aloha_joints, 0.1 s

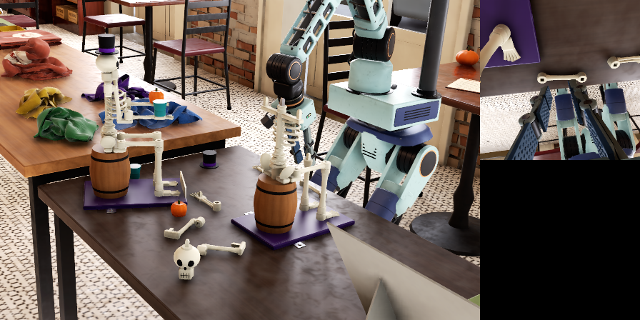R joints -27 43 -11 95 11 66 0, 423 156 116, -38 -7 -92, 19 -98 0, 30. Torso joints 309. Base. Camera 1569 1392 741, -56 -75 -36, -81 59 4
[-0.475, 0.748, -0.191, 1.655, 0.196, 1.158, 0.005, 0.22, 0.309, 0.000, 0.000, 0.000]

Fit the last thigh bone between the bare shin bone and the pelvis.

[-0.524, 0.691, -0.157, 1.740, 0.077, 1.077, -0.142, 0.24, 0.309, 0.000, 0.000, 0.000]
